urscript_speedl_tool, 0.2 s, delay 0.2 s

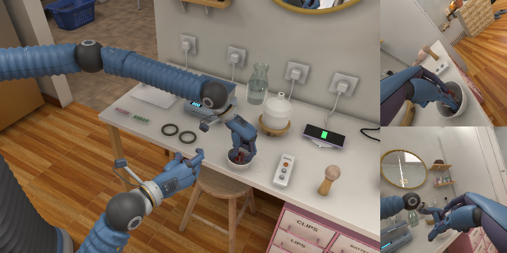R -7 585 547, 26 30 92, 91 -41 -12, 29, tips 15 10 144, 15 72 142, 6 36 78, -9 32 70. L 169 716 658, 5 100 -7, -91 7 40, 19, tips 17 -14 145, 15 -61 143, 7 -37 67, -9 -36 57. Camera 750, 0 66 75, 100 0 0

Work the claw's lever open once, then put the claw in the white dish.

speedl(in_tool([0.000, 0.000, 0.000, 0.00, 0.00, 0.00]), a=5) # right
rq_move(193) # right
set_thumb([0.000, 0.000, 0.000]) # right
set_index([0.000, 0.000, 0.000]) # right
set_middle([0.000, 0.000, 0.000]) # right
set_ring([0.000, 0.000, 0.000]) # right
speedl(in_tool([0.000, 0.001, -0.010, 0.00, 0.00, 0.00]), a=5) # left
rq_move(206) # left
set_thumb([0.000, 0.000, 0.000]) # left
set_index([0.000, -0.008, 0.001]) # left
set_middle([-0.005, -0.003, 0.004]) # left
set_ring([0.000, 0.000, 0.000]) # left
